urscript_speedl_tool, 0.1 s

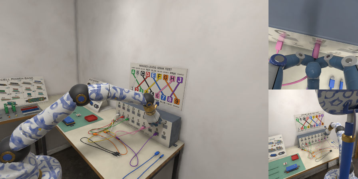R 156 431 818, 30 82 49, 52 29 -80, 8, tips 0 -7 133, 4 9 132, 18 -10 95. Base. Camera 561, 1 24 97, 100 -6 0

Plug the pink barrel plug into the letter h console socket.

speedl(in_tool([-0.019, 0.002, 0.000, 0.00, 0.00, 0.00]), a=5)
rq_move(255)
set_thumb([0.000, 0.000, 0.000])
set_index([0.000, 0.000, 0.000])
set_middle([0.000, 0.000, 0.000])
set_base([0.000, 0.000, 0.00])
